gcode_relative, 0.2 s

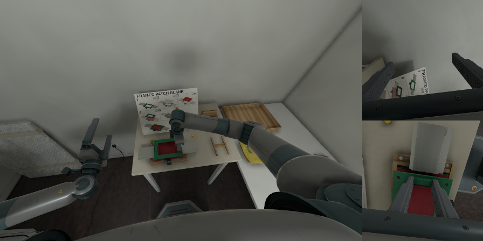R 496 -42 158, 0 0 -100, -100 -1 0, 39. L 532 327 350, 100 1 0, 0 0 100, 128. Base. Head -8 51. Camera 131 -7 857, 62 -9 -78, -14 -99 0

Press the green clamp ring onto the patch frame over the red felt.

T1 G91 G1 X0.0 Y-0.3 Z0.0 A0.0 B0.0 C0.0 S0.0
T2 G91 G1 X-0.1 Y-0.4 Z0.1
